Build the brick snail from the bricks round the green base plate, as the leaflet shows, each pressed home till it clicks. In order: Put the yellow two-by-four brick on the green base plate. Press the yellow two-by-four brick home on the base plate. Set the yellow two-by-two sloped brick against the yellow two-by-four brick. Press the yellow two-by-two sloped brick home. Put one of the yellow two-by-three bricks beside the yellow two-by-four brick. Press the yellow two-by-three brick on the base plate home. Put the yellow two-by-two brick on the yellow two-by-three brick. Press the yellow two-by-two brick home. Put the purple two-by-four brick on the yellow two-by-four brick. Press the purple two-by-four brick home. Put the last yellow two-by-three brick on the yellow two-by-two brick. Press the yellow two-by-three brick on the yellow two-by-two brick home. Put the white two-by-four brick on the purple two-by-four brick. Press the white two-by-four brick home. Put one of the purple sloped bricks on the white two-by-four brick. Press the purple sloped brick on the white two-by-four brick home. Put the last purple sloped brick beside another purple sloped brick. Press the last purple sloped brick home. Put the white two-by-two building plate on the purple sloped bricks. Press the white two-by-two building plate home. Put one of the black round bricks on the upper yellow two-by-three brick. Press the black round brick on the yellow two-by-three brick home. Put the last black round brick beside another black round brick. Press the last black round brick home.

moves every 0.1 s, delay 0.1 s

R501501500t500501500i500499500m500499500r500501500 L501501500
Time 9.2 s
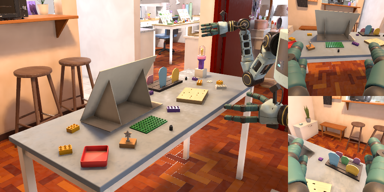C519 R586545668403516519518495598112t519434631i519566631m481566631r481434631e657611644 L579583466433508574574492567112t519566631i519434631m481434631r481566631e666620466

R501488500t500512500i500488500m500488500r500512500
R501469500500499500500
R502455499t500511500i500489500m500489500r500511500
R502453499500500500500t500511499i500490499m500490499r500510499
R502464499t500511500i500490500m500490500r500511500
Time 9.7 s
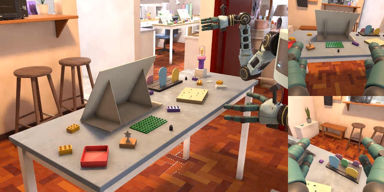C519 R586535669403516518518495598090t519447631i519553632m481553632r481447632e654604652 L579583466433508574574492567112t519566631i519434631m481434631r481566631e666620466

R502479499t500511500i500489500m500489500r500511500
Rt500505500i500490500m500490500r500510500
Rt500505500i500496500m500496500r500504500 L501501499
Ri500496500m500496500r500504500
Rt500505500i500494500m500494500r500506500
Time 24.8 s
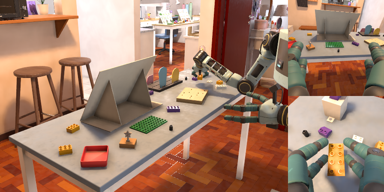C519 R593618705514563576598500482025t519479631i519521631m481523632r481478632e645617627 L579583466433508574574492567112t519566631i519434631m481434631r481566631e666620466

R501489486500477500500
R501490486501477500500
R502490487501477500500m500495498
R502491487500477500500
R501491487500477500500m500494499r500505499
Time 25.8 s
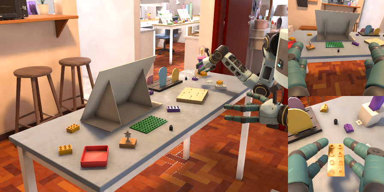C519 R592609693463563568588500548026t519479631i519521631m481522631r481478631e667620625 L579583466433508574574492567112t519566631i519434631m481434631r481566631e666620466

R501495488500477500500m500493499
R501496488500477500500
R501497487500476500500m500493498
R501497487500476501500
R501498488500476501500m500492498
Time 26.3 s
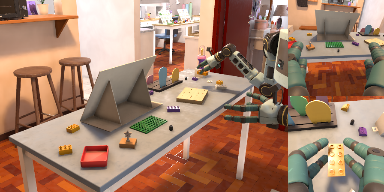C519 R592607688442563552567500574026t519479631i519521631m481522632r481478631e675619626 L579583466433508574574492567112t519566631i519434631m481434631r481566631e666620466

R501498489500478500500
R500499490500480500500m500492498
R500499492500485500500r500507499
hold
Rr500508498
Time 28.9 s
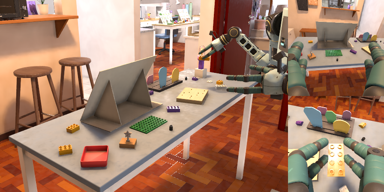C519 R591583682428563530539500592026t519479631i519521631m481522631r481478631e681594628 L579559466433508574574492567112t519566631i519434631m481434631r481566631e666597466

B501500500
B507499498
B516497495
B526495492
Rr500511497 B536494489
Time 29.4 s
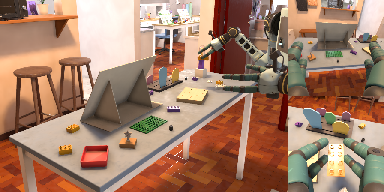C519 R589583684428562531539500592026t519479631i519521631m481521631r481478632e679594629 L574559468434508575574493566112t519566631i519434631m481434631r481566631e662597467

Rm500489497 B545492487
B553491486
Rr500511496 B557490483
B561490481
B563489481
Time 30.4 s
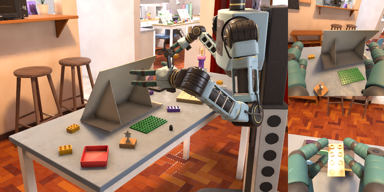C519 R544582705433563540550498587026t519479631i519521631m481522631r481479631e635594639 L504561492443509582582491557112t519566631i519434631m481434631r481566631e599597482

L510496503 B537493488
R502501499499499501500 B528494491
B519496494
Rr500512497 B510499497
hold
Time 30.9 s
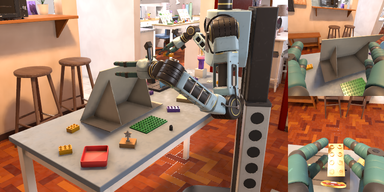C519 R539583716434563541553501585026t519479631i519521631m481521631r481478631e620594645 L491558505447508584584493554112t519566631i519434631m481434631r481566631e578596489

Rm500488496r500512496
hold
hold
R499502501r500512496
hold
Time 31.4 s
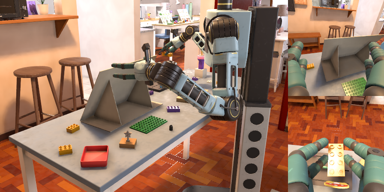C519 R537583715433563541553501585026t519479631i519521631m481521631r481478631e619594645 L490559504446508584584493554112t519566631i519434631m481434631r481566631e576596488

hold
hold
Rr500513496
hold
hold
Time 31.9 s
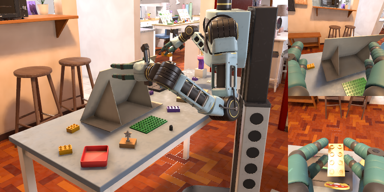C519 R537583715434563541553500585026t519479631i519521631m481521631r481479631e619594645 L489559503446508584584493554112t519566631i519434631m481434631r481566631e576596488

hold
L502501498
hold
R502500498
R505499493500494501500m500487495
R508498486499486502500
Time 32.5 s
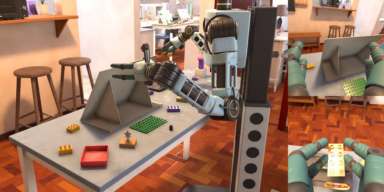C519 R537583715434563541553500585026t519479631i519521631m481521631r481479631e619594645 L490559503446508584584493554112t519566631i519434631m481434631r481566631e576596488

R511496481499480502500
R512496479498477503500
R512496478498476503500 L501501498
R512497478497476503500r500514496
R512497478497476503500m500487496
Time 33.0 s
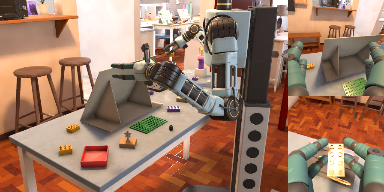C519 R540581708424561522529503596026t519479631i519521631m481521631r481478631e623592644 L490559503446508584584493554112t519566631i519434631m481434631r481566631e576596488

R512497478497476503500
R511497477497476502500
R511498477497476502500
R510498476496476502500
R510499476496476502500
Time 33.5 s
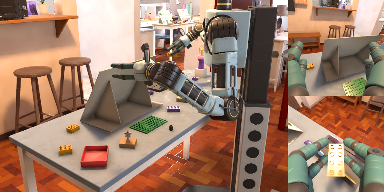C519 R544580698420559492496507600026t519479631i519521631m481521631r481479631e625590646 L490559503446508584584493554112t519566631i519434631m481434631r481566631e576596488

R510499475497475501500e502489525
R510500474497475501500e508484526
R509501473497475500500e512481527
R508502471496476500500m500487497e513479527
R507504470496476500500e511479527
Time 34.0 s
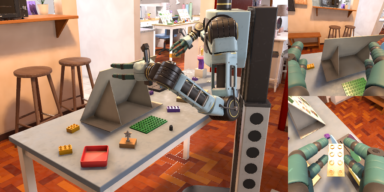C519 R548580688427557463462511592026t519479631i519521631m481521631r481479631e629586651 L490559503446508584584493554112t519566631i519434631m481434631r481566631e576596488

R506505468497476500500e510478527
R505506465497476500500e509476528
R504507463497476500500m500486496e505478527
R502509458497476500500e498484525
R500511453498476499500
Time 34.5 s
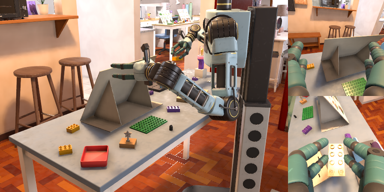C519 R550582674445555438433515573026t519479631i519521631m481522632r481479631e637578657 L490559503446508584584493554112t519566631i519434631m481434631r481566631e576596488

R497514447499477499500
R494517441499478500500r500514495
R490519437500481500500m500486495
R488520435500484501500
R486521436501488501500
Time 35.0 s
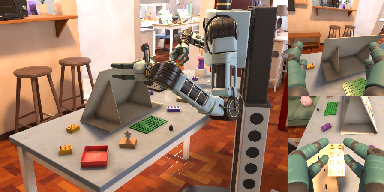C519 R548588652468554422413517547026t519479631i519521631m481522632r481479631e636576660 L490559503446508584584493554112t519566631i519434631m481434631r481566631e576596488

R484521436502491501500
R481521436502495502500
R479521437502497502500
R478521437503499502500m500485495
R478521438503501502500
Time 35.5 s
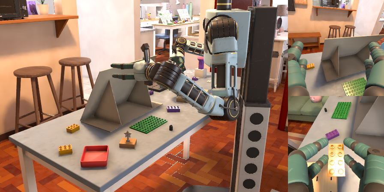C519 R541597626478555419408515535026t519479631i519521631m481522631r481479631e631579662 L490559503446508584584493554112t519566631i519434631m481434631r481566631e576596488

R477520438503503503500
R476519438503504503500e467524489
R474519438503505503500e465527482
R474519438504505503500e464527475
R473518438504506503500
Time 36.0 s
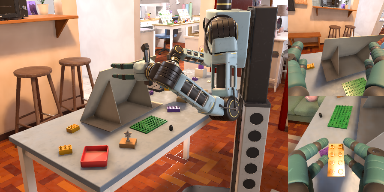C519 R531605600475557422408512538026t519479631i519521631m481521631r481479631e620587659 L490559503446508584584493554112t519566631i519434631m481434631r481566631e576596488

R473518438504507503500
R472517438504508503500
R472517438504509503500
R471517438504509502500
R471516438504510502500
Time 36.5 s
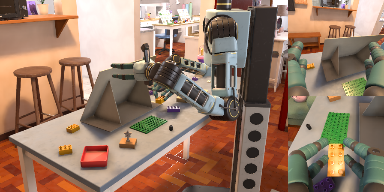C519 R519613575466560428412507547026t519479631i519521631m481521631r481479631e608597643 L490559503446508584584493554112t519566631i519434631m481434631r481566631e576596488

R471516438504510502500m500485494
R471515438504510503500
R473514443504509503500
R477512449503509502500m500485495
R484507465r500515495e479497478
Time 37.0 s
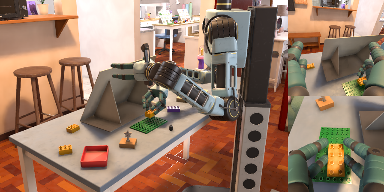C519 R507620550456563436419502558026t519479631i519521631m481521631r481479631e598600621 L489559503446508584584493554112t519566631i519434631m481434631r481566631e576596488

R492504480501504501500e485499492
hold
hold
hold
hold
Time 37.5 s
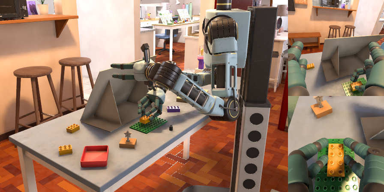C519 R503622542452563440422500563026t519479631i519521631m481521631r481479631e595599614 L490559503446508584584493554112t519566631i519434631m481434631r481566631e576596488

hold
hold
R500501498m500485496r500516495
hold
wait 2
R502506498
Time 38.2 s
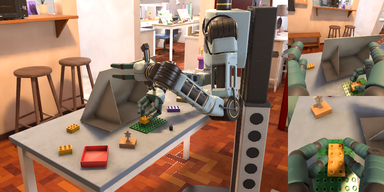C519 R502622542451563440422500563026t519479631i519521631m481521631r481479631e595599613 L490559503446508584584493554112t519566631i519434631m481434631r481566631e576596488

R503510498501499500500
R503512498m500484495
R502510498
hold
R501504499500500500500
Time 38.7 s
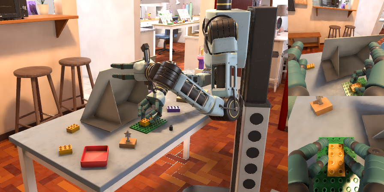C519 R503625541452564440422500562026t519479631i519521631m481521631r481479631e595599614 L490559503446508584584493554112t519566631i519434631m481434631r481566631e576596488

hold
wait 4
R501502499
R501503499
R501505499
R502506499
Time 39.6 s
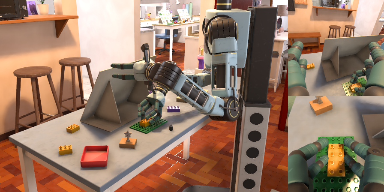C519 R503626542452563440422500562026t519479631i519521631m481521631r481479631e595599614 L490559503446508584584493554112t519566631i519434631m481434631r481566631e576596488

hold
Rm500484494r500516495
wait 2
Rt500491500i500509500m500493496r500506497
Rm500495497r500505497
Rm500497497r500503498
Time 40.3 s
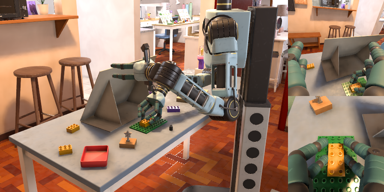C519 R503626542452563439422500562029t519477631i519522631m481521631r481479631e595599614 L490559503446508584584493554112t519566631i519434631m481434631r481566631e576596488

Rm500498498r500502498
Rm500499499r500501499
Rm500500499r500499500
Rm500501500r500498500
Rm500503501r500497501
Rm500504501r500495501
Rm500505502r500495501
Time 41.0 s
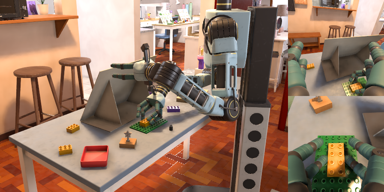C519 R503627542452563440422500562043t519470631i519530631m481524629r481476630e595599614 L490559503446508584584493554112t519566631i519434631m481434631r481566631e576596488

Rm500505501r500495501
hold
R501499498
R501490498
R500480499
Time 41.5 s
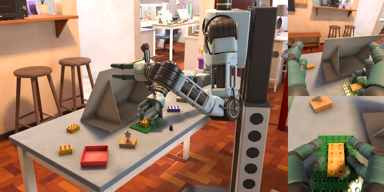C519 R503627542452563440422500562043t519470631i519530631m481529631r481470631e595599614 L490559503446508584584493554112t519566631i519434631m481434631r481566631e576596488

R497479502
R494484506
R489492511
R487499514
R490504510
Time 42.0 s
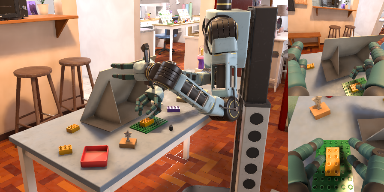C519 R501620544452563440422500562044t519470631i519530631m481530631r481470631e593599614 L490559503446508584584493554112t519566631i519434631m481434631r481566631e576596488

R495509505
R499518501
R502524499
R502521498
R502515499
